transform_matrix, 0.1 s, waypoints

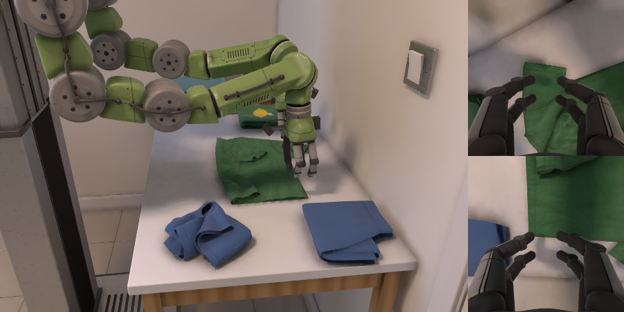R 578 -117 848, 8 0 -100, -8 100 0, 34, tips 18 -25 146, 18 25 147, -18 26 146, -18 -26 146. L 619 107 850, 19 0 -98, -43 -90 -9, 34, tips 18 25 147, 18 -25 146, -18 -24 147, -18 25 147. Base. Camera 308 -978 1336, 10 89 -45, 99 -12 -1
right matrix: -0.993 -0.083 0.082 0.578 -0.083 0.997 0.003 -0.117 -0.082 -0.004 -0.997 0.848; gripper: 0.034; thumb: 0.018 -0.025 0.146; index: 0.018 0.025 0.147; middle: -0.018 0.026 0.146; ring: -0.018 -0.026 0.146
left matrix: 0.882 -0.430 0.195 0.619 -0.439 -0.899 0.002 0.107 0.174 -0.087 -0.981 0.850; gripper: 0.034; thumb: 0.018 0.025 0.147; index: 0.018 -0.025 0.146; middle: -0.018 -0.024 0.147; ring: -0.018 0.025 0.147
base: 0.000 0.000 0.000

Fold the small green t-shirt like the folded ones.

right matrix: -0.983 -0.170 0.075 0.578 -0.170 0.985 0.004 -0.117 -0.075 -0.009 -0.997 0.848; gripper: 0.028; thumb: 0.018 -0.022 0.146; index: 0.018 0.021 0.146; middle: -0.018 0.022 0.146; ring: -0.018 -0.023 0.146
left matrix: 0.918 -0.349 0.187 0.620 -0.357 -0.934 0.013 0.107 0.171 -0.079 -0.982 0.849; gripper: 0.013; thumb: 0.018 0.019 0.145; index: 0.018 -0.016 0.144; middle: -0.018 -0.015 0.144; ring: -0.018 0.015 0.144
